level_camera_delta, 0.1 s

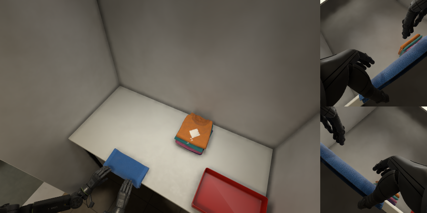R -205 1053 250, 23 51 83, 14 -86 49, 75, tips 13 -4 105, 18 83 106, 4 83 106, -11 84 102, -23 82 89. L -326 1054 317, 59 51 63, -35 86 -37, 74, tips 12 4 104, 18 -82 105, 3 -83 105, -11 -83 103, -23 -81 89. Base. Camera 1069, -1 78 62, 100 1 0

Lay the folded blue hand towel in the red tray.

R503512509504500498501t500500500i500500500m500500500r500500500l500501500 L506513507504500497501t500500500i500500500m500499500r500499500l500497499 B500500500
